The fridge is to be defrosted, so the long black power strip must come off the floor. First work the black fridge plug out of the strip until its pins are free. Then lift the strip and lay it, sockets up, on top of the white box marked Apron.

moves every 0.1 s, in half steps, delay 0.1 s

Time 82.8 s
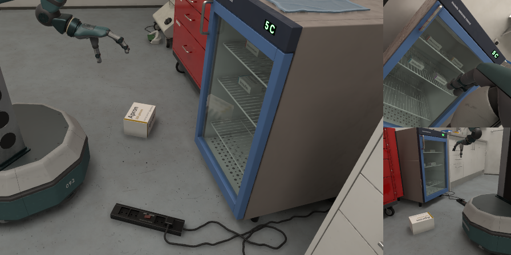C537 R435627511548588500588452493096t515488623i521606624m504606625e417512507

hold
Rm500498500
Ri498500500m500481499
Ri496500500m500456485
Ri495500500m501445462
Rm502460457
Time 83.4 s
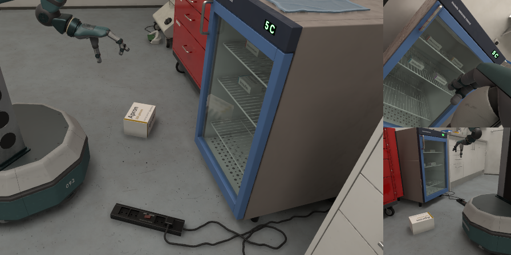C537 R435627511548588500588452493086t515488623i518605624m504572617e417512507

Ri498500500m502483469
Rm501496487
Rm500499493
Rt500501500i500499500
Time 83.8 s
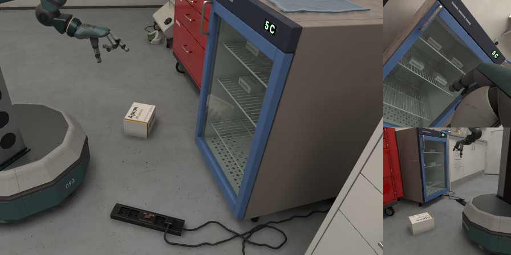C537 R435627511548588500588452493072t515488623i516605624m506544578e417512507

R515506482497504503500t500512501i500489501m500500497
R539518454495510509500t500514501i500488501
R553526435494514513500t500514501i500486501
R558528426496514515500t500508501m500500499
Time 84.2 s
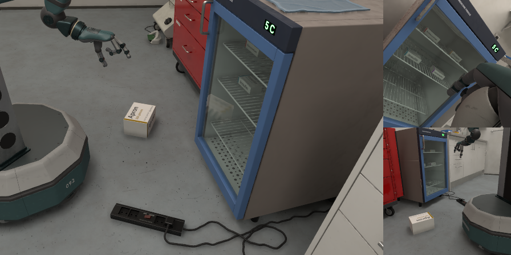C537 R440629504544590496589456490054t515500624i516594625m506544575e416510504

R560528423494512516500t501525499i501474499m500500497
R560528423494510516500t500511500i500491500m500500499
R560528423496510515500t501523497i501479497m500500498
R560528423496508515500t499488500i499513500m500500502
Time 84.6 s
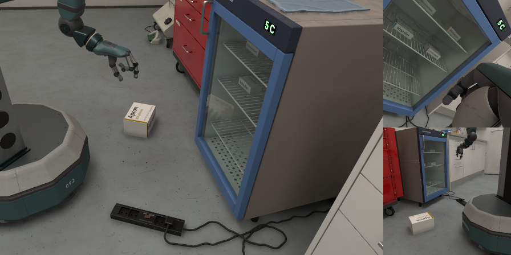C537 R453636487533594489592466483026t516518625i516575625m506544573e414508494

R559528421496508515500
R560526420497506516500
R560526420497506516500
R559528421497504516500
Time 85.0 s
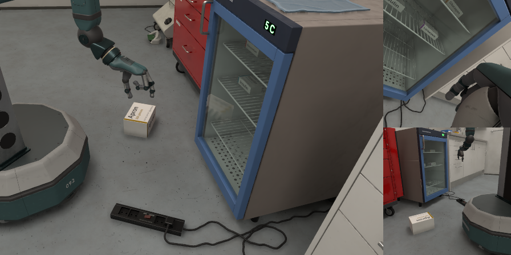C537 R466643470520597485595477478043t515507625i515587625m506544574e413511486

R560530423498504514500
R560530423498504514500
R559528421498502514500
R559528424498500514500
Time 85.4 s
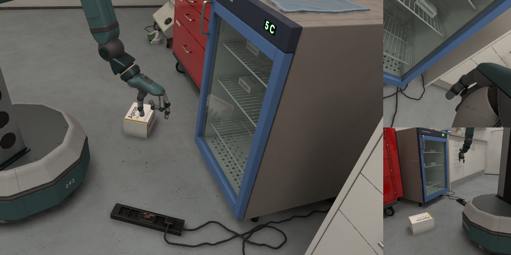C537 R479650453508598484596488476045t515506625i515587625m506544574e413519479

R559528424500500513500
R555526429500500513500
R538518449501500508500
R517508477500500503500
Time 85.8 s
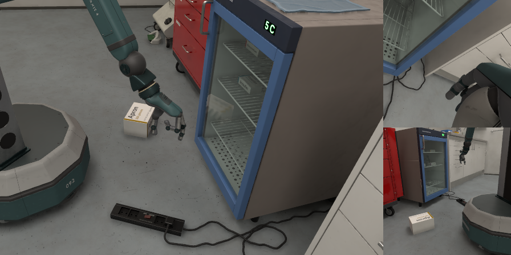C537 R490655438498599484597498476045t515506625i515587625m506544574e413534474

R504500495
hold
hold
R500502500
R500506500e500506500
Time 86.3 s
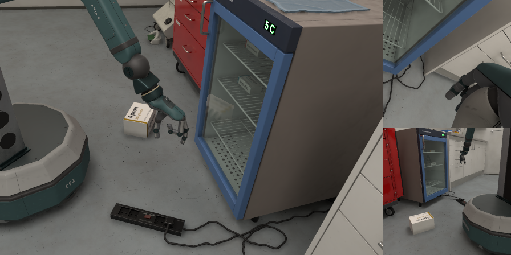C537 R492656436497599484597499476045t515506625i515587625m506544574e413537473

R500512500e500512500
R500518500e500518500
R500526500e500526500
R500532500e500532500
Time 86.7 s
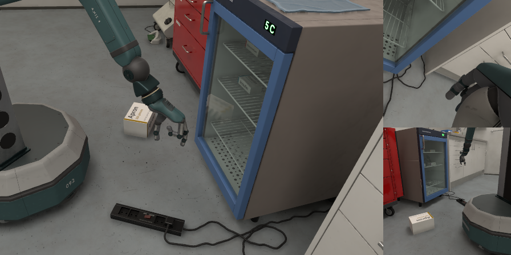C537 R492659436497599484597499476045t515506625i515587625m506544574e413540473

R500538500e500536500
R500542500e500542500
R499546502e500544500
R499542502e500542500
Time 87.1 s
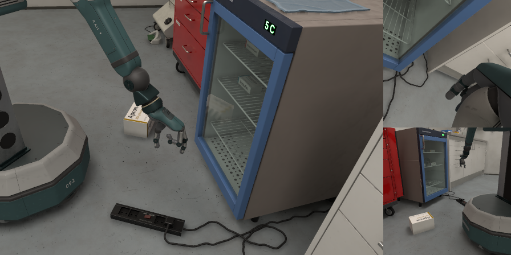C537 R492667436497599484597499476045t515506625i515587625m506544574e413549473

R500538500e500538500
R500536500e500536500
R500534500e500534500
R500532500e500532500
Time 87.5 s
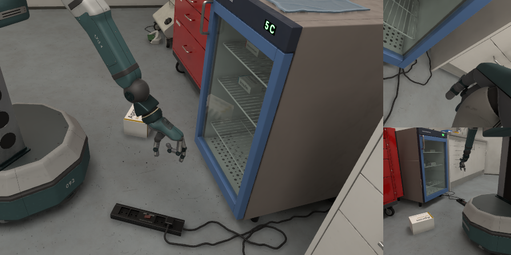C537 R492675436497599484597499476045t515506625i515587625m506544574e413558473

R500532500e500532500
R500530500e501532498
R500528500e501526498
R500528500e500528500
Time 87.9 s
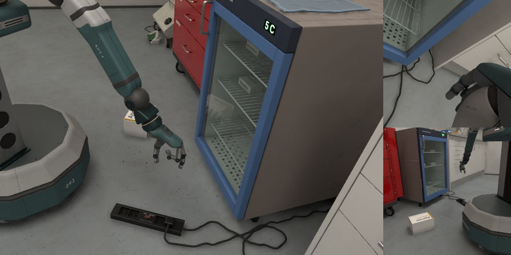C537 R492683436497599484597499476045t515506625i515587625m506544574e413565473

R500528500e501526498
R500528500e500528500
R500528500e500528500
R500530500e500530500
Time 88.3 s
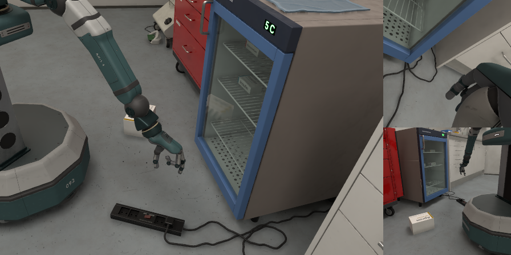C537 R492690436497599484597499476045t515506625i515587625m506544574e413571473

R500530500e500530500
R500526500e501526498
R500526500e500526500
R500526500e501524498
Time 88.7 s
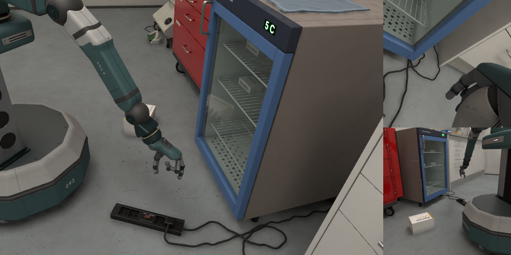C537 R492696436497599484597499476045t515506625i515587625m506544574e413577473

R500528500e500528500
R500528500e501528498
R497528500e501526498
R500524500e500524500
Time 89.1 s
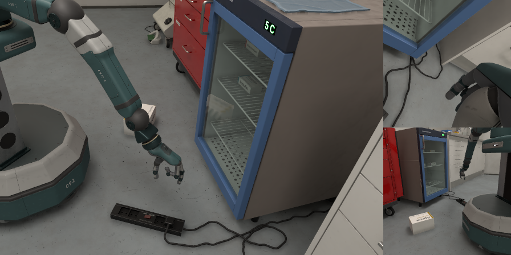C537 R492702436497599484597499476045t515506625i515587625m506544574e413584473

R500526500e501526498
R500528500e500526500
R500528500e500528500
R500528500e501528498
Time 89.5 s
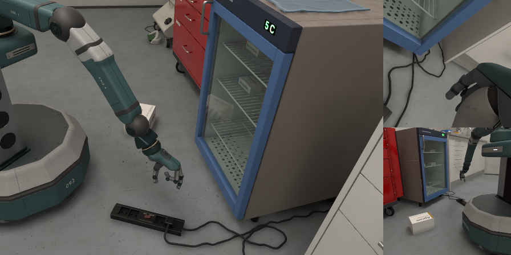C537 R492708436497599484597499476045t515506625i515587625m506544574e413589473

R500528500e500528500
R500528500e500528500
R500526500e501524498
R500526500e500526500
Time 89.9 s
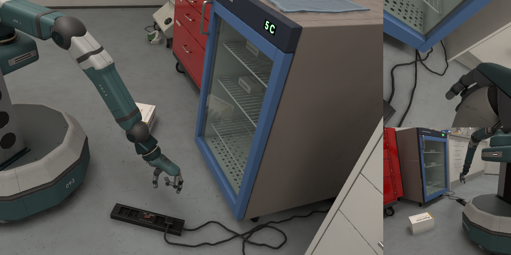C537 R492715436497599484597499476045t515506625i515587625m506544574e413596473

R500524500e501524498
R500524500e501522498
R500526500e500526500
R500528500e501528498
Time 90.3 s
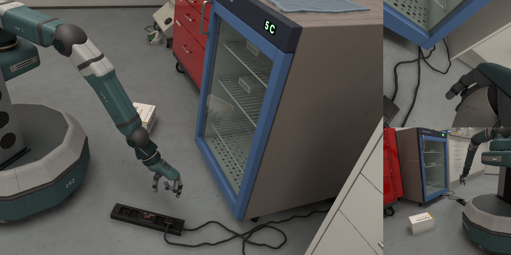C537 R492720436497599484597499476045t515506625i515587625m506544574e413601473

R500530500e500530500
R500528500e501528498
R500528500e500528500
R500526500e501526498
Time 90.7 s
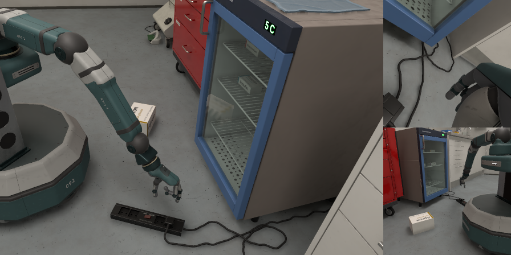C537 R492727436497599484597499476045t515506625i515587625m506544574e413608473

R500528500e500528500
R500526500e501526498
R500526500e500526500
R500526500e501524498
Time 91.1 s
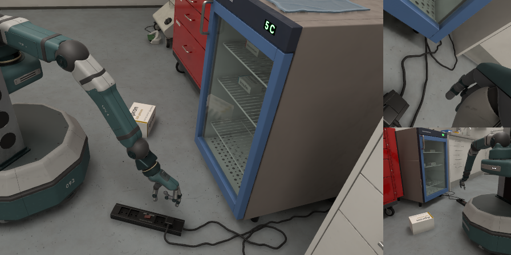C537 R492733436497599484597499476045t515506625i515587625m506544574e413614473

R500528500e500528500
R500530500e500530500
R500530500e500530500
R500528500e501526498
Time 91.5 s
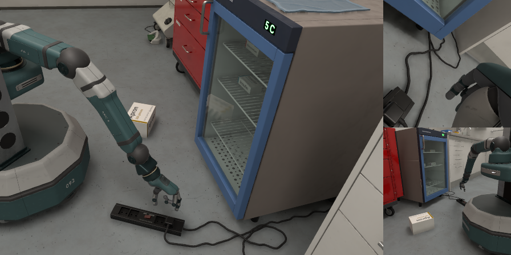C537 R492739436497599484597499476045t515506625i515587625m506544574e413620473

R500526500e501524498
R500526500e501526498
R500528500e500528500
R500528500e501526498
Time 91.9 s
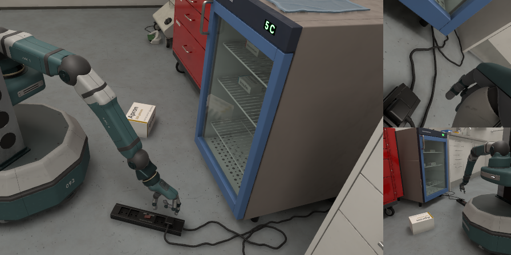C537 R492745436497599484597499476045t515506625i515587625m506544574e413626473

R500528500e500526500
R500526500e501526498
R500526500e501526498
R500526500e501524498
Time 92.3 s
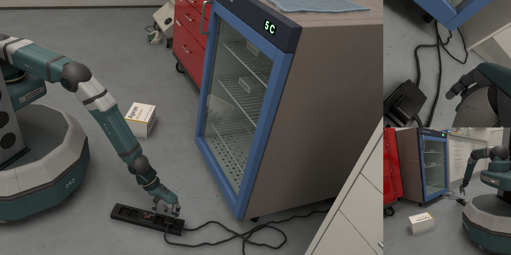C537 R492751436497599484597499476045t515506625i515587625m506544574e413632473

R500522500e501522498
R500516500e501516498
hold
hold
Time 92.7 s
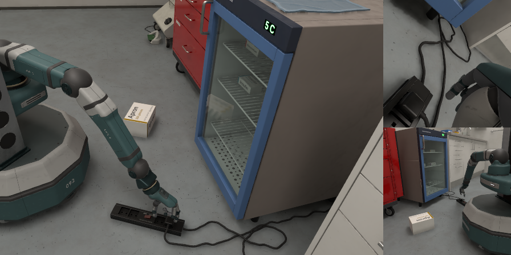C537 R492756436497599484597499476045t515506625i515587625m506544574e413637473

hold
hold
hold
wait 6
R510516516500498500500t500504500i500495500
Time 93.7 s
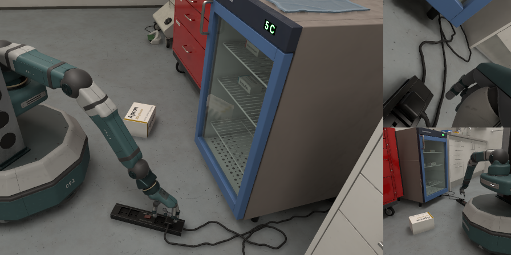C537 R492756436497599484597499476045t515506625i515587625m506544574e413637473

R518532531500496500500
R517540530500496500500i500495500
R510540519t500503500i500495500
R505538510t500503500i500495500
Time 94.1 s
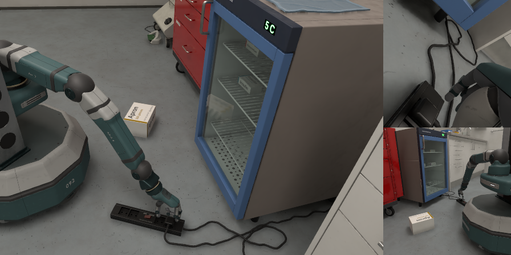C537 R495762440497599484598499478039t515509625i515582625m506544574e414644476

R502532504500500500500t500503500i500495500
R502518501t500503500i500495500
Rt501504500i500495500
R500500500t501504500i500495500
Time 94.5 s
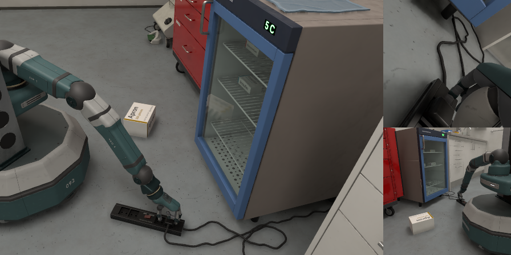C537 R495768442497599485598499478033t515512625i515576625m506544574e413651477

Rt500504500i500495500
Rt500505500i500499500
Rt500505500i500500499
Rt500505500
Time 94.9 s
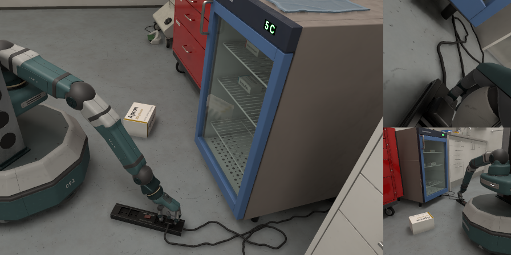C537 R496768442498599485598499478027t515516625i515574626m506544574e413651477

Rt500505500
Rt500505500i500501501
Rt500505500
Rt500505500i500501500
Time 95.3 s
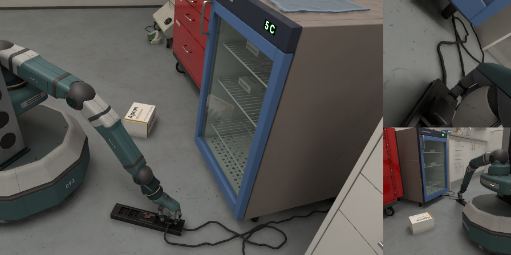C537 R495768442497599485598499478021t515523625i515575625m506544574e413651477

Rt500505500
Rt500505500
Rt500501500i500499500
Rt501512496i501487498m500500498
Rt503528489i504470492m500500497
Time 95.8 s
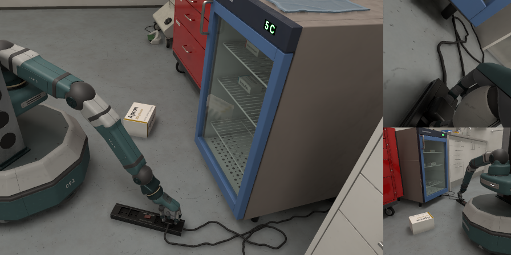C537 R495768442497599485598499478017t516528625i515576625m506544574e413651477

Rt505543477i506457481m500500497
Rt506545475i507455478m500500497
Rt506546474i506455477m500500497
Rt506545474m500500497
Ri507454477m500500497
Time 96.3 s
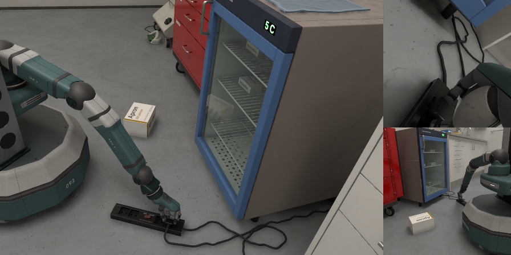C537 R495769442497599485598499478012t516531624i516572625m506544570e413651477

Rm500500497
hold
R503490500m500500497
R502482501501502498500
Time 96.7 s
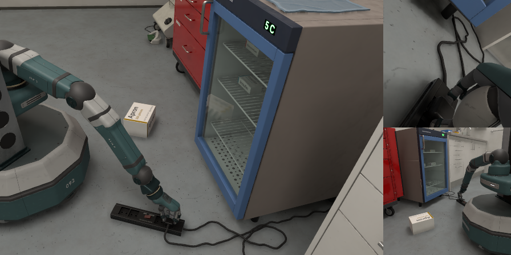C537 R495768442497599485598499478012t516531624i516573625m506544566e413651477

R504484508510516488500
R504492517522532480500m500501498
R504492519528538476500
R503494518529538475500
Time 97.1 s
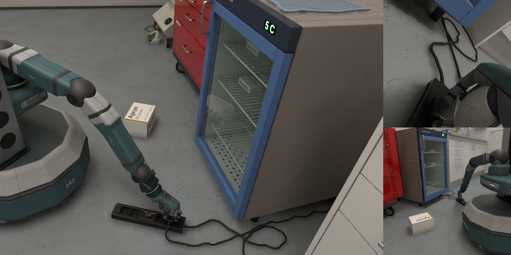C537 R496766444504600493594494466012t512532624i517573625m506544564e414648477

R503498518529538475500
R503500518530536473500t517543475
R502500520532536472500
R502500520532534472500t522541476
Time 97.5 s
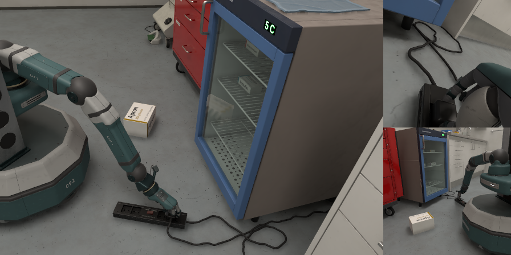C537 R498766449524597511578488439010t503534622i518573625m506545563e414647478

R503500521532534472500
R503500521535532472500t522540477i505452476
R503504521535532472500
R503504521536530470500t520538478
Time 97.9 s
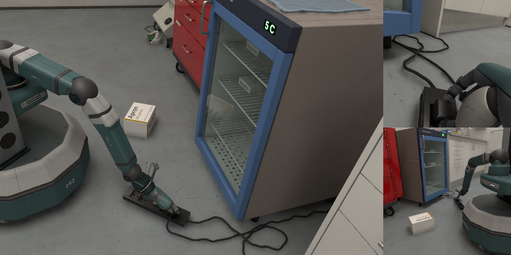C537 R499766455546585525558492419010t507536621i518576626m506545563e415649479

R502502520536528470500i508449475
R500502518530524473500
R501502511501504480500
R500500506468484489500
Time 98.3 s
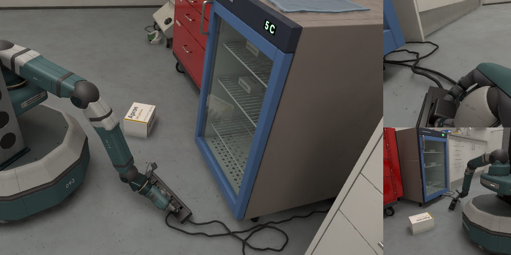C537 R501765459568566532540503408011t512535622i515576625m506545563e415654482

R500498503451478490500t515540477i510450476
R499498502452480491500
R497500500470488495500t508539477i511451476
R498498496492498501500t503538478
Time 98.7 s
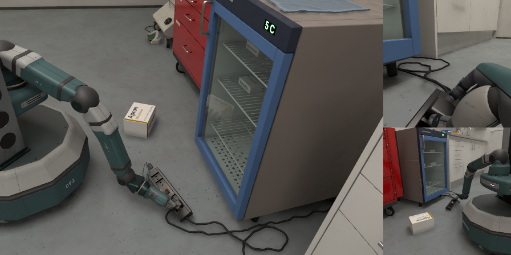C537 R501766461569569522552473419011t523535623i514575625m506545563e414659483

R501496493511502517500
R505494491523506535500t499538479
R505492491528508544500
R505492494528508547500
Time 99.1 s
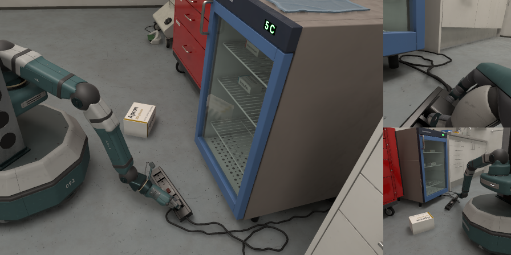C537 R502766460559577525556483419011t523534623i514574625m506545563e415654483

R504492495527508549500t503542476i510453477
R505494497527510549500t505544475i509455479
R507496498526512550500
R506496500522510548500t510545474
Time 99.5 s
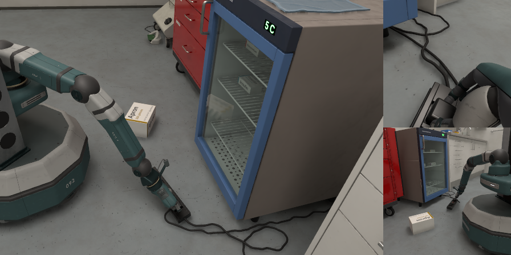C537 R502766460532587538550519415013t514531624i515573624m506545563e416647482

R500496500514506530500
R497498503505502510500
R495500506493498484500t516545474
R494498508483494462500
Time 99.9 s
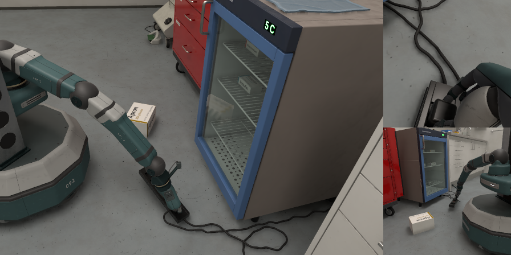C537 R502765459515587546540537416013t510531624i516572624m506545563e415654482

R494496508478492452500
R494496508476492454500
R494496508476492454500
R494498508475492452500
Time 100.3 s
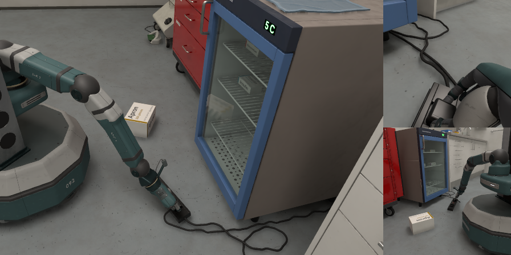C537 R501765459538586535552512415013t515531625i515572624m506545563e416647482

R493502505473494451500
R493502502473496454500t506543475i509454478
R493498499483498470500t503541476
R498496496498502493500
